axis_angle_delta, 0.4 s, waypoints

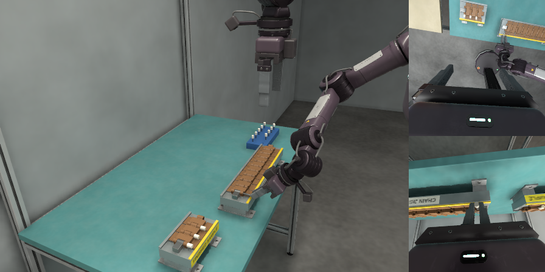R 510 79 80, 71 -5 -70, 7 100 0, 10. L 438 267 481, 0 0 -100, 0 -100 0, 110. Base. Camera 293 945 684, 38 -83 -41, -92 -40 -3

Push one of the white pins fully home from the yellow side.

right position: 2.2 -0.1 0.0; rotation: 0.78 0.59 -0.20 0.5; gripper: 0.0
left position: 0.0 -0.1 0.0; rotation: 0.70 -0.71 -0.05 0.1
base: 0.0 0.0 0.0
